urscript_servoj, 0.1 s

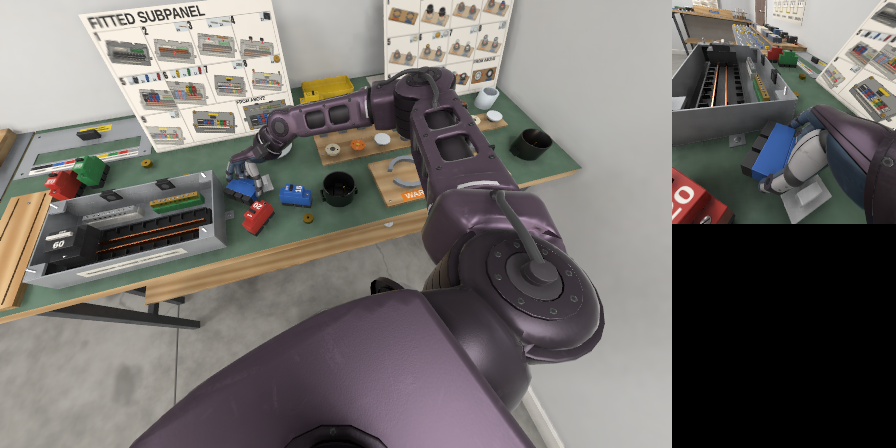R joints 83 37 -103 88 112 -30 9, 522 -6 878, -31 42 -85, 81 59 0, 48, tips 12 -2 104, 13 80 105, 5 38 56, -8 33 50, -18 34 45. Torso joints 632. Base. Camera 108 -34 1334, 41 -23 -88, -50 -87 0
servoj([1.4541, 0.6444, -1.8058, 1.5432, 1.9598, -0.5168, 0.1497])
rq_move(104)
set_thumb([0.012, -0.002, 0.104])
set_index([0.013, 0.080, 0.105])
set_middle([0.005, 0.038, 0.056])
set_ring([-0.008, 0.033, 0.050])
set_little([-0.018, 0.034, 0.045])
set_torso([0.632])
set_base([0.000, 0.000, 0.0000])

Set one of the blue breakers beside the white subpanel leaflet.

servoj([1.5213, 0.6631, -1.7900, 1.5821, 1.9594, -0.5659, 0.2065])
rq_move(151)
set_thumb([0.013, 0.015, 0.105])
set_index([0.014, 0.063, 0.106])
set_middle([0.005, 0.038, 0.054])
set_ring([-0.008, 0.033, 0.048])
set_little([-0.017, 0.034, 0.043])
set_base([0.000, 0.000, 0.0001])
